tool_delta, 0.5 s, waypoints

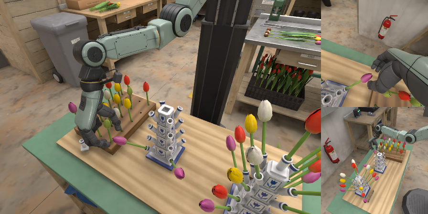R -174 449 382, 37 92 11, -60 32 -73, 42, tips 19 26 148, 31 87 150, 8 87 150, -13 49 80. Camera 1431, -1 66 76, 100 2 0

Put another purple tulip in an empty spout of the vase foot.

R387492425478489514501t500500500i500500500m500500500r500500499
